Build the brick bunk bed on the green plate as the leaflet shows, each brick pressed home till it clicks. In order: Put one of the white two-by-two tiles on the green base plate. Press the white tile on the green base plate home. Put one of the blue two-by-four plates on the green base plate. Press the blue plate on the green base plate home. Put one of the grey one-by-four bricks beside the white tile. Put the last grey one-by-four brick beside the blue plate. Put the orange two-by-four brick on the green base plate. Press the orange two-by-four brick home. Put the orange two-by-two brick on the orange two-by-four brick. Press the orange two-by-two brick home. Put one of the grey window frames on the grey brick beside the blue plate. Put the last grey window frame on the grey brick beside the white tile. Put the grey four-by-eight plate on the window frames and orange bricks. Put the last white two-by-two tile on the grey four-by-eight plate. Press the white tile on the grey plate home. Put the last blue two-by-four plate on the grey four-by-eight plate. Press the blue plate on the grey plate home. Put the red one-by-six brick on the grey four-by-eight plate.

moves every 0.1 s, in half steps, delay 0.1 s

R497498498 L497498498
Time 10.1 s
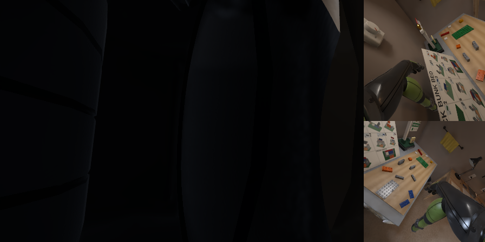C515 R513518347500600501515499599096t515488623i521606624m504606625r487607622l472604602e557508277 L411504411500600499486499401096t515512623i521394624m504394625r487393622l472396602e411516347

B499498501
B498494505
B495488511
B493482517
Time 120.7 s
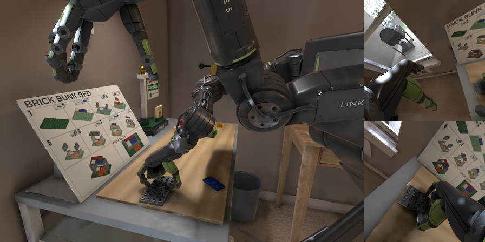C515 R482584376500600500403500526037t515511612i515582614m507543575r490540566l478539560e523523443 L473504326501600500599499511096t515512623i521394624m504394625r487393622l472396602e535516342

hold
hold
R502504501t501506494
R502508501
R502508501t500502501i500497500l501500499
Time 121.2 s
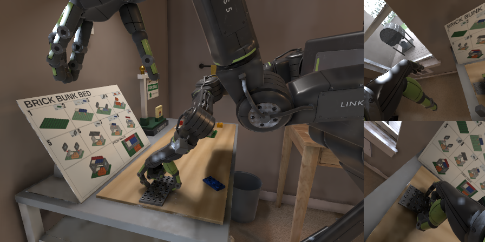C515 R482585376500600500403500526036t515512611i515582613m507543575r490540566l478539560e523523443 L473504326501600500599499511096t515512623i521394624m504394625r487393622l472396602e535516342

R500510500t499503502i501492499m500500498r500500498l501500498
Rm500500497r500500497l500500497
R502512501m500500497
Rt500505501i501494500m500500497r500501498l500500498
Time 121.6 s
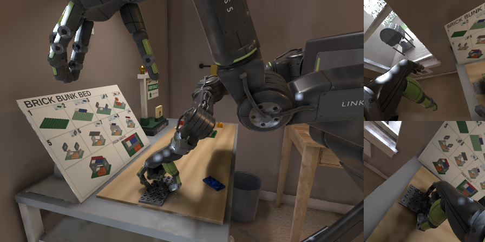C515 R482585375500600500403500526036t515512610i515582613m507543572r490540564l479539558e523523443 L473504326501600500599499511096t515512623i521394624m504394625r487393622l472396602e535516342

R503508502
R504486508500498500500
R509460518500492500500
R521446555502480501500i500495499m500500499r499500499l500501499
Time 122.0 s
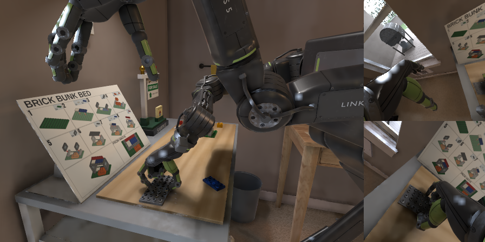C515 R482584376500600500403500525035t516512612i516581613m507543570r490541562l479539556e523523444 L473504326501600500599499511096t515512623i521394624m504394625r487393622l472396602e535516342

R534450593502466501500t500506499i500494498m500500498r499500498e533458620
R540464613500458500500e556458643
R541474619500456500500t500508498i501492498m500501498r500501498l500500498e579466644
R540482616500456500500e598472635
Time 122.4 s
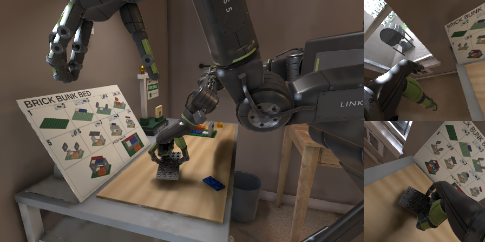C515 R489574397500600500400500499035t515512612i515581613m507543568r490541561l478540555e530515467 L473504326501600500599499511096t515512623i521394624m504394625r487393622l472396602e535516342

R539482615500456500500t500510498i501491498m500501498r500501498l500501498e612466623
R539482618500456500500e624464607
R540480616499456502500t500511499i501489498m500500497r500501498l501501498
R538482612499458502500
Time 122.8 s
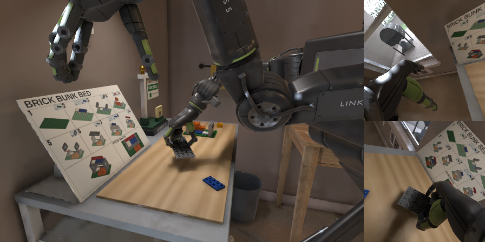C515 R497571423500600500406500466036t515512612i515581613m507545566r490542559l478541553e554508494 L473504326501600500599499511096t515512623i521394624m504394625r487393622l472396602e535516342

R536482608500460500500t500512498i502488497m500500498r500501498
R533482606502460501500
R530484602502460501500
R532486603502460501500
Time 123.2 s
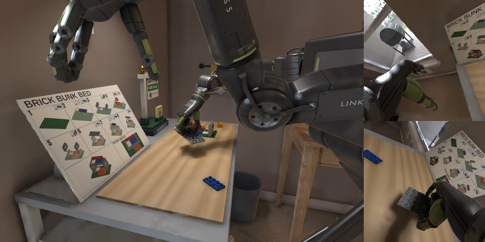C515 R505567447500600500421500439035t515512612i516581613m507545564r490543557l479541552e580503506 L473504326501600500599499511096t515512623i521394624m504394625r487393622l472396602e535516342

R538484609502458501500
R540482613502456501500
R540482613500456500500
R538484609500456500500m500501499r500500499l500501499
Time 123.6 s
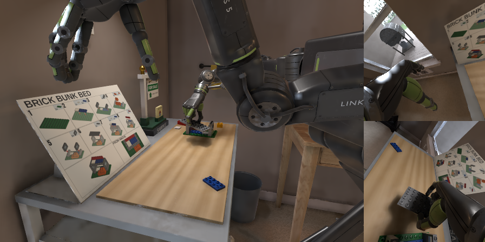C515 R513564471500600500443500418035t515512612i516581613m507545564r490543557l479541552e595501508 L473504326501600500599499511096t515512623i521394624m504394625r487393622l472396602e535516342

R535486605502456501500e502506501
R531496583503464499500e492508502
R520512552503478499500
R509518523503488499500
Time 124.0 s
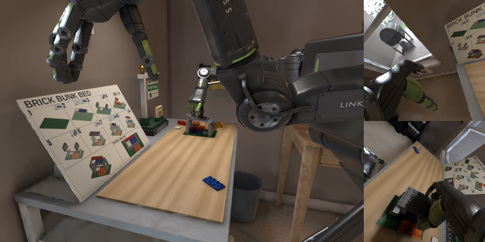C515 R520563492499600499467499405036t515512612i516581613m507546563r490543556l478542551e597502508 L473504326501600500599499511096t515512623i521394624m504394625r487393622l472396602e535516342

R504512505
hold
R502498497501500498500
hold
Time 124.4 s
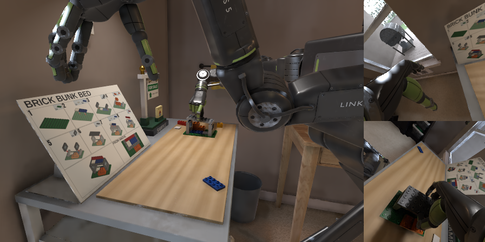C515 R521565493500600500471500404036t515512612i516581613m507546563r490543556l478542551e596502508 L473504326501600500599499511096t515512623i521394624m504394625r487393622l472396602e535516342

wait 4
R502496497
hold
hold
hold
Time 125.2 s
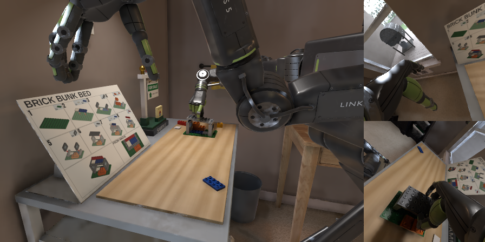C515 R521565493500600500471500404036t515512612i516581613m507546563r490543556l478542551e596502508 L473504326501600500599499511096t515512623i521394624m504394625r487393622l472396602e535516342

R498502499497500491500
R497506501492500480500
R497508501493500481500
R498504499
